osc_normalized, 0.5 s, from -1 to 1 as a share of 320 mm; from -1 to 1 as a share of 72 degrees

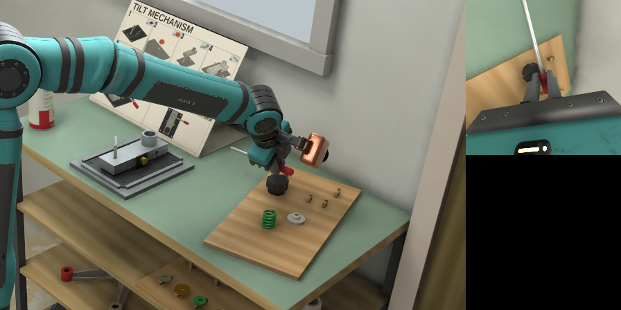R 705 -268 80, 55 0 -83, 83 0 55, 15. Camera -688 -955 962, 75 44 -49, 55 -83 10

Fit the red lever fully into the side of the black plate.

[-0.238, 0.337, -0.082, -0.001, -0.008, -0.087, 1.00]
